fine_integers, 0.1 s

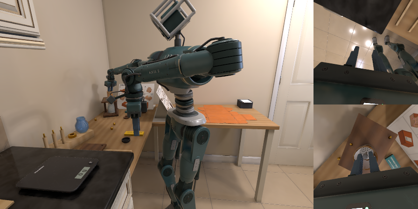R 339 -799 228, 14 -25 -96, -88 -48 -1, 17. L 371 272 271, -1 0 -100, -35 -94 0, 37. Base. Camera 515 830 536, -37 -89 -28, -92 39 -3
33943,-79861,22790,25595,-15208,3726,1750,37056,27219,27110,-30899,5502,126,3686,0,0,0

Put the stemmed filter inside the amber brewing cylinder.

33945,-79863,22886,25600,-15212,3743,2644,37073,27220,27096,-30899,5502,128,3686,6,3,1
